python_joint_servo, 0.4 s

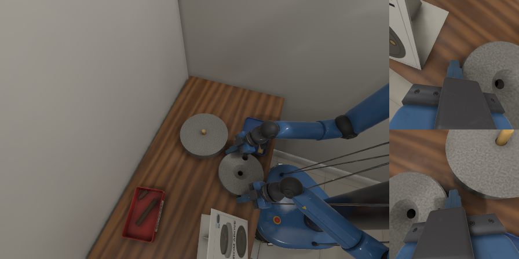R joints -33 3 99 5 -60 -8, 509 84 35, 51 43 -74, 64 -77 0, 0. L joints -15 -29 126 -33 -71 53, 373 258 32, 53 39 -75, 58 -82 -1, 0. Torso joints 652. Base. Camera 428 430 861, 31 -39 -87, -86 -51 -8
right.servo_j([-0.578, 0.046, 1.724, 0.089, -1.042, -0.137])
right.gripper.move(0.000)
left.servo_j([-0.255, -0.503, 2.191, -0.572, -1.234, 0.929])
left.gripper.move(0.000)
torso.move(0.652)
base.move(0.000, 0.000, 0.000)

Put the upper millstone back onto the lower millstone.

right.servo_j([-0.614, 0.044, 1.763, 0.064, -1.070, -0.070])
left.servo_j([-0.296, -0.475, 2.217, -0.582, -1.286, 0.965])
torso.move(0.653)
